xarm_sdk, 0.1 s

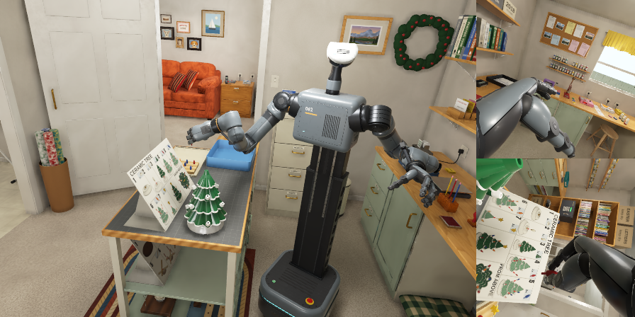R 516 -447 336, -21 -81 -55, 97 -25 0, 1, tips 16 33 124, 24 56 126, 6 45 65, -13 42 57. L 369 419 338, 83 -33 -46, -46 -86 -22, 96, tips 17 13 122, 29 -106 123, 6 -107 125, -18 -107 121. Base. Camera 1453 450 836, -75 -51 -41, -58 81 5
right.set_servo_cartesian([516.1, -446.7, 336.4, 179.7, 56.6, 75.1])
right.set_gripper_position(5)
right.move_thumb(16.4, 33.2, 123.9)
right.move_index(24.2, 55.7, 125.5)
right.move_middle(5.6, 44.9, 65.3)
right.move_ring(-13.5, 42.4, 57.4)
left.set_servo_cartesian([369.3, 419.4, 338.4, -154.1, -59.2, -51.1])
left.set_gripper_position(850)
left.move_thumb(16.8, 12.6, 122.0)
left.move_index(29.1, -106.0, 123.5)
left.move_middle(5.6, -106.9, 124.6)
left.move_ring(-18.0, -107.0, 121.0)
base.move(0.0, 0.0, 0.0)

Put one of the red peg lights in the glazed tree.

right.set_servo_cartesian([557.7, -397.4, 338.4, 181.6, 57.0, 79.2])
right.set_gripper_position(0)
right.move_thumb(18.8, 41.3, 121.8)
right.move_index(23.3, 46.8, 122.4)
right.move_middle(5.6, 44.9, 65.2)
right.move_ring(-13.4, 42.5, 57.3)
left.set_servo_cartesian([369.1, 419.5, 338.4, -154.1, -59.2, -51.2])
